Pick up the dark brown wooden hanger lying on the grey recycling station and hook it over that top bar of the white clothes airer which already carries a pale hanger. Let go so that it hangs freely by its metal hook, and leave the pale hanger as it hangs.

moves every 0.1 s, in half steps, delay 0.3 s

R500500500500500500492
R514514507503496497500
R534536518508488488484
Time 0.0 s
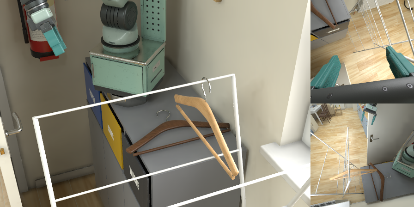C534 R431651547541587474514466407094e446590633

R554560532511480480500
R564572538514476477493
R570578542515476474500
R575582545517476473500
R573580545517476473500
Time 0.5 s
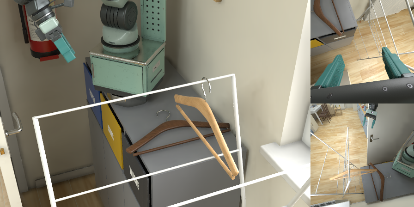C534 R441662553554583486522470407071e445591631

R571580546518478475500
R569580545516480476500
R569580545517482478500
R569582545516484482500
R568582548517484484500
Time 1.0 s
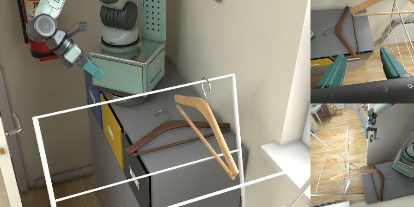C534 R461685565573567512535478409071e442597621

R565580547516484487500
R563584547516484491500
R563584547516484496500
R561584548514482498500
R557586548511480500500
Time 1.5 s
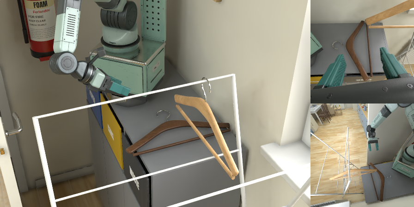C534 R479707577577554532546486412071e440608608

R555586549510480502500
R556588550509478505500
R555588549508476508500
R550586546505476507500
R543580541502478506500
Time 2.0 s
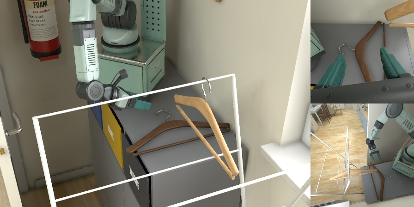C534 R493727589570551550560495420071e446623594

R534570534500480504500
R525558524500484504500
R515536515499490503500
R507516506
hold
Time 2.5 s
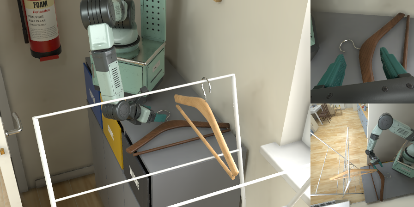C534 R503747599557552563574500433071e457639584

R500500500
hold
R498514501
R497536499501500502500
R497552499
R498558501
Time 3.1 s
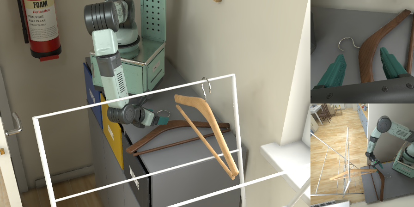C534 R504750600556553564575500434071e458641583

R498550501
R500540500
R500524500
hold
hold
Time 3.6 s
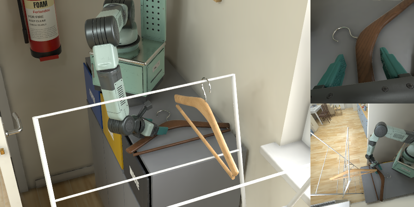C534 R504762600555553564576501435071e458653580

R500500500500500500460
R500500500500500500460
R500500500500500500460
hold
R500500500500500500460
R500500500500500500460
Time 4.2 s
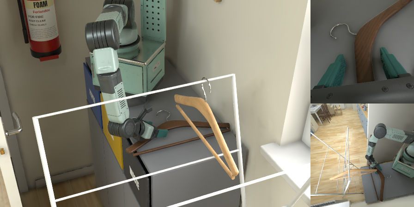C534 R504764600555553564576501435063e458654580

hold
R500484500
R502458499
R502434499
R500424500
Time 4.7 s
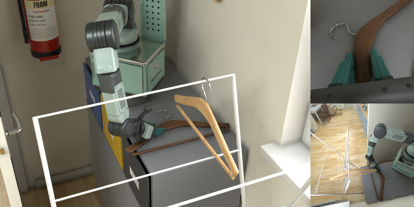C534 R503763600555553564576501435037e458653580

R500442500
R500472500
hold
hold
R497498499500502500500
